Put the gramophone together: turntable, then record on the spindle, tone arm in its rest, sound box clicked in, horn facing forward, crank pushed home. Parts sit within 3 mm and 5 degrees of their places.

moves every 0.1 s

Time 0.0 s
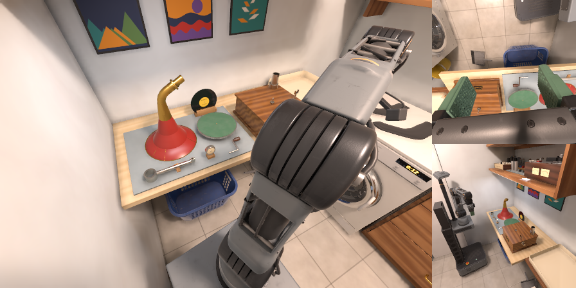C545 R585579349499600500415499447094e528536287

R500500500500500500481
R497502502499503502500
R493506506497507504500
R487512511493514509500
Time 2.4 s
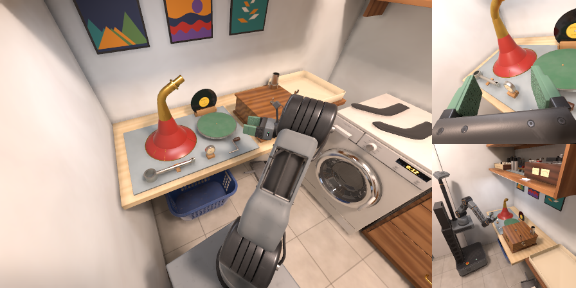C545 R533620400408503539538527588075e550558328

R482519527474521521500
R482519527474521520500
R483520526473521520500
R484520526473521521500
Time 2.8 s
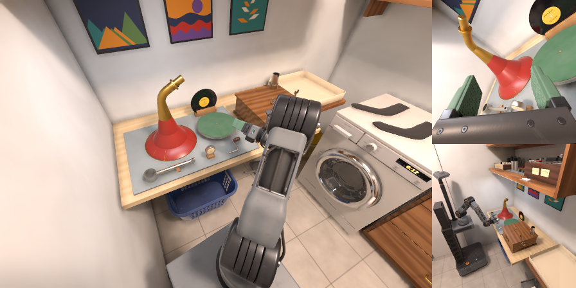C545 R526628411424498565545569556075e546560333

R483522525474521522500
R483522525474521521500
R484522525474521521500
R485521523476521521500
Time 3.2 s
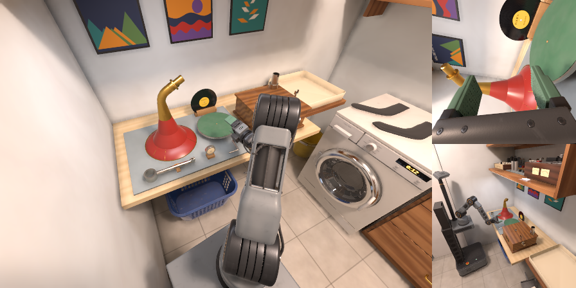C545 R519637421446505584529595513075e537562337

R485520521477520520500
R488517517481517517500
R491512511487512512500
R495507506493507506500
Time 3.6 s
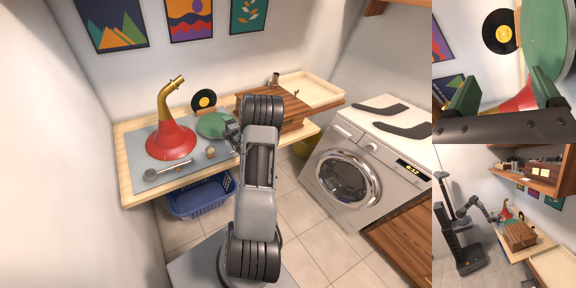C545 R514644428463516591507599486075e529563339

R498502502497503502500
hold
hold
R500501500
R501508499
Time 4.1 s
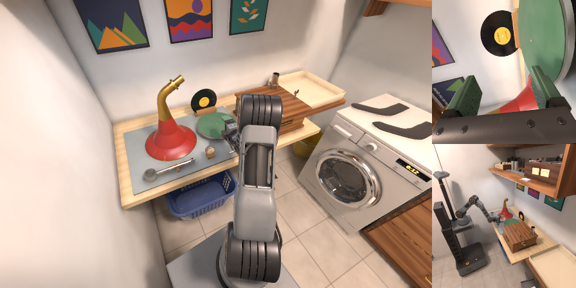C545 R514644428464517592506599484075e528562339

R501516498
R502526497
R503532497
R503534499
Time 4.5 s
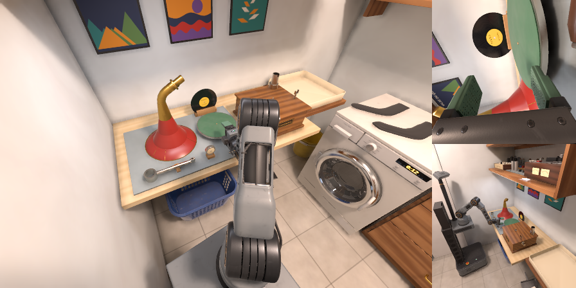C545 R515652427464517592506599484075e529569345

R501531502
R498519508
R494507514
R493501517
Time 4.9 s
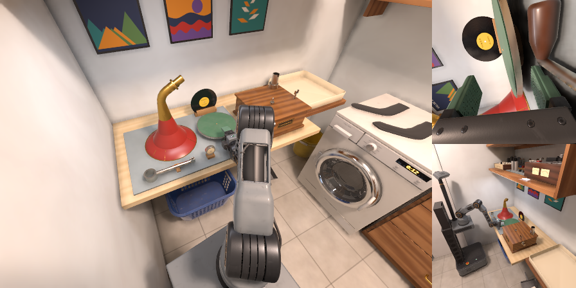C545 R514663430464517592506599484075e529577349

R493500517
R494499515
R495499511
R498500506
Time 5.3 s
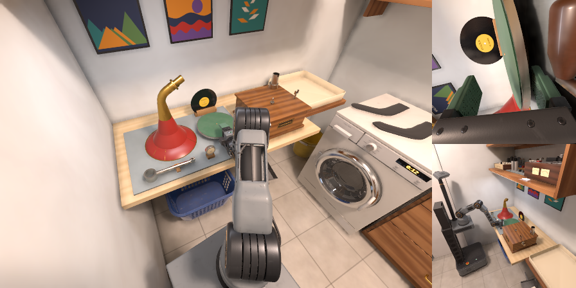C545 R512663436464517592506599484075e527579351

hold
R500500500
R500500500500500500460
R500500500500500500460
R500500500500500500460
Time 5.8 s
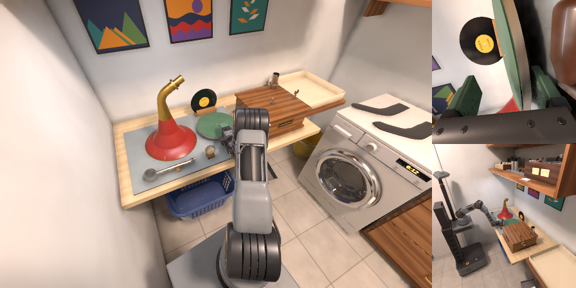C545 R512663437464517592506599484074e527580351

hold
R500499500500500500460
R500499500500500500460
R500499500500500500460
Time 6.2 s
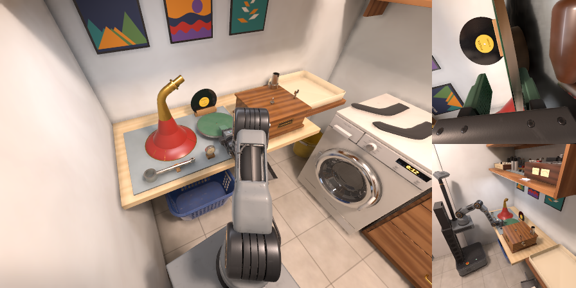C545 R512663437464517592506598484038e527579351

R500500500500500500460
R500500501500500500467
hold
hold
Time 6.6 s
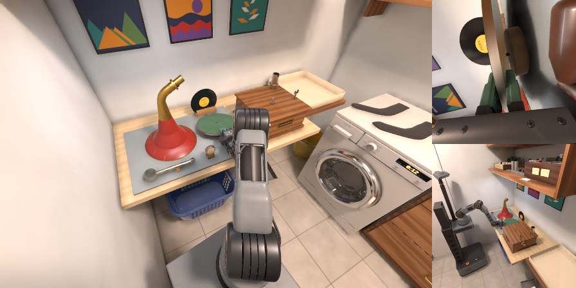C545 R512663437464517592506599484011e527580351

hold
hold
hold
R500491500
R501479500500500500500
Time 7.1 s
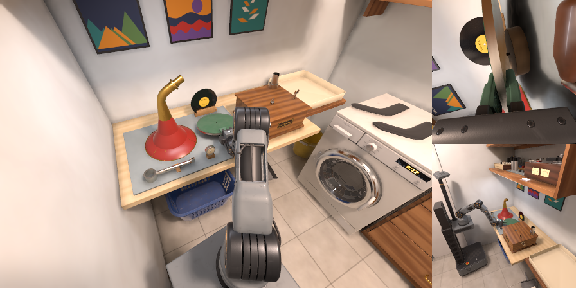C545 R512661436464519591507598482011e527579350

R504463499503498499500
R508452498505495499500
R518445498506492497500
R527442499507491496500
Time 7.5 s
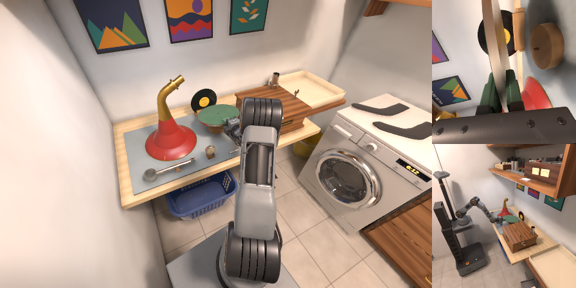C545 R515645436458519589511598485011e530567342

R540447502507494497500
R549456506505499499500
R557467510504504501500
R561474512504506503500
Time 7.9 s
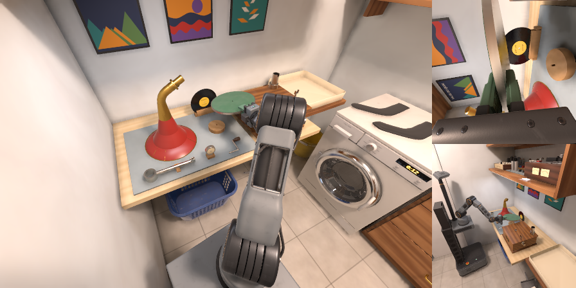C545 R538626439456516588515598490011e539560335

R564483512503507504500
R565489512503507504500
R565493511503506504500
R564497511504505504500
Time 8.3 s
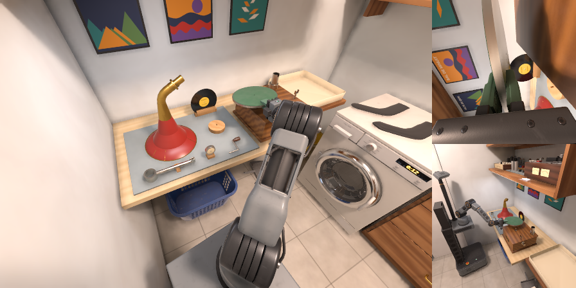C545 R565622444463513592509599490011e550566336

R561501512506505505500
R555505512508505506500
R541507510508504506500
R527506507507503505500
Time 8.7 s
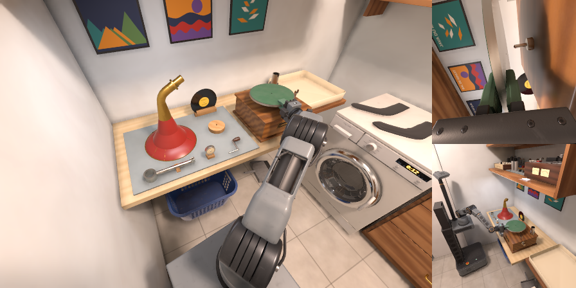C545 R586625449468503595502600497011e561580339

R512502503505502503500
hold
hold
R499498500
hold
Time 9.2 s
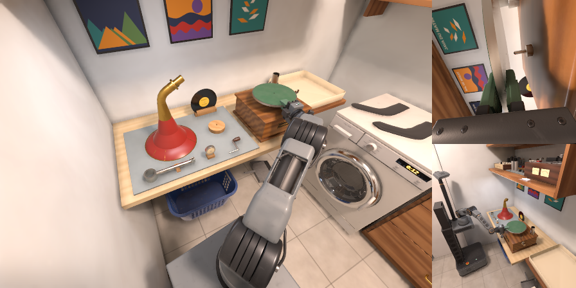C545 R588626449469501595500600499011e562583340

R500500500503500501500
R499502500
R499504500
R499503500
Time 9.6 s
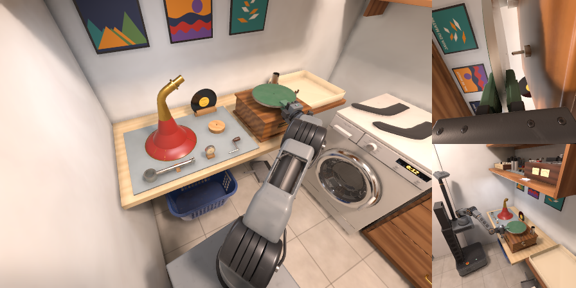C545 R588627449469500595500600500011e563584341

R499502500
R500502500
R500502500
R500501499
